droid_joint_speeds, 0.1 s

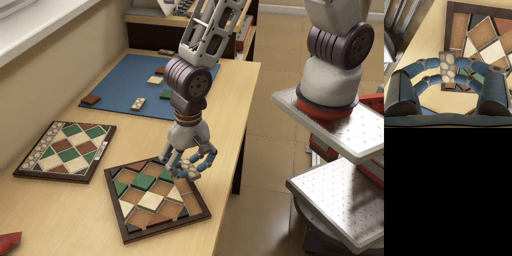R joints -6 32 118 -1 30 6, 785 47 59, -1 -1 -100, 100 1 -1, 24, tips 18 -21 130, 18 19 130, -18 20 130, -18 -20 131. Torso joints 317. Base. Camera 1085 645 670, -37 -72 -59, -89 46 0

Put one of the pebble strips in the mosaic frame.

[-0.29, 0.20, -0.27, 0.01, 0.07, 0.55, 0.93, 0.000, 0.000, 0.000, 0.000, 0.000, 0.000, 0.000, 0.000, 0.000, 0.000, 0.000, 0.000, 0.000, 0.000, 0.000, 0.00]
